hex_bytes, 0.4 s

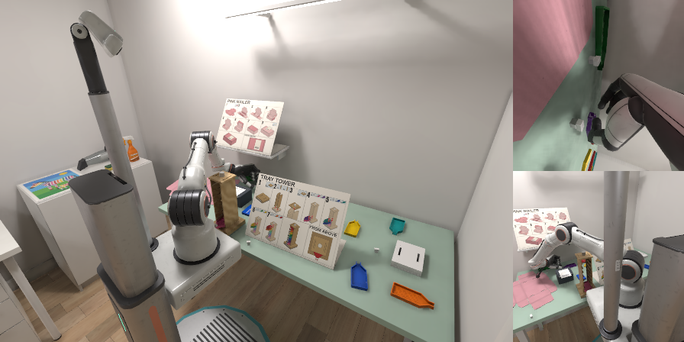R -18 736 1360, 70 54 -46, 55 0 84, 12, tips 25 43 154, 25 91 157, 9 62 105, -14 57 93, -30 55 85. Base. Camera 1561, -2 42 91, 100 5 0

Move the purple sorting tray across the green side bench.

7977E98BC800800800E83800800800800800800800800800800800800800800800800800800
